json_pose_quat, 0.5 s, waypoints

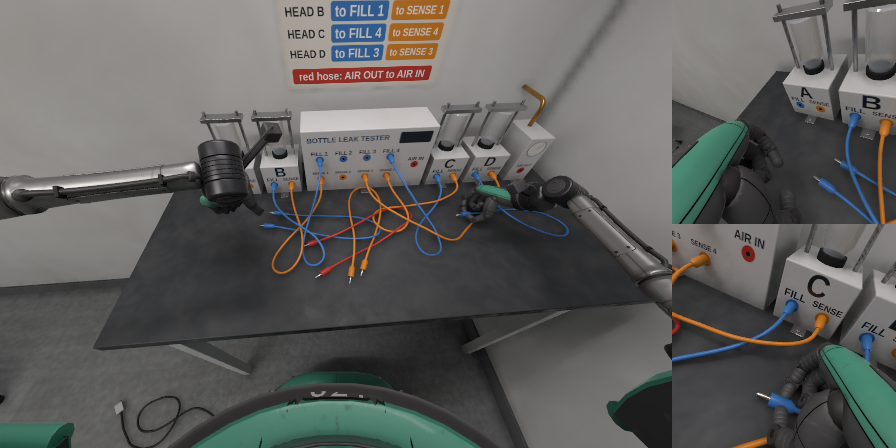R 548 -369 849, -5 36 -93, 99 15 1, 1, tips 19 33 107, 19 54 110, 7 44 65, -10 41 58, -21 39 53. L 459 193 978, 22 -15 -96, -57 -82 0, 14, tips 17 -27 107, 17 -67 108, 6 -44 74, -10 -40 66, -21 -39 59. Base. Head 0 47. Camera 108 0 1351, 63 0 -78, 0 -100 0
{"right": {"position": [0.548, -0.369, 0.849], "rotation": [0.139, -0.641, -0.745, -0.123], "gripper": 0.001, "thumb": [0.019, 0.033, 0.107], "index": [0.019, 0.054, 0.110], "middle": [0.007, 0.044, 0.065], "ring": [-0.010, 0.041, 0.058], "little": [-0.021, 0.039, 0.053]}, "left": {"position": [0.459, 0.193, 0.978], "rotation": [0.040, 0.946, -0.297, 0.127], "gripper": 0.014, "thumb": [0.017, -0.027, 0.107], "index": [0.017, -0.067, 0.108], "middle": [0.006, -0.044, 0.074], "ring": [-0.010, -0.040, 0.066], "little": [-0.021, -0.039, 0.059]}, "base": [0.000, 0.000, 0.000], "head": [0.001, 0.821]}

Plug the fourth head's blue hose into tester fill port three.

{"right": {"position": [0.549, -0.327, 0.923], "rotation": [0.139, -0.716, -0.674, -0.119], "gripper": 0.000, "thumb": [0.021, 0.057, 0.090], "index": [0.025, 0.028, 0.088], "middle": [0.007, 0.045, 0.063], "ring": [-0.010, 0.042, 0.056], "little": [-0.021, 0.041, 0.051]}, "left": {"position": [0.460, 0.193, 0.978], "thumb": [0.017, -0.026, 0.106], "index": [0.017, -0.067, 0.107]}}
